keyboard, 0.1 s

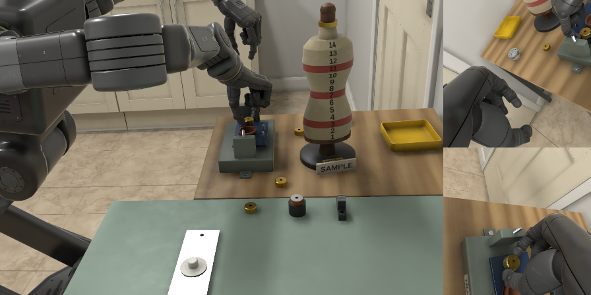R 12 457 958, 0 100 0, 71 0 71, 10, tips 17 29 124, 16 65 125, 7 44 64, -10 42 58, -22 40 53. L 17 379 1169, 0 100 0, -80 0 60, 16, tips 15 -25 124, 15 -68 125, 7 -44 74, -10 -40 66, -22 -39 59. Base. Camera 518, -5 48 88, 99 10 0

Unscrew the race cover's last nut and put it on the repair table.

R> e1 x1 L> x1
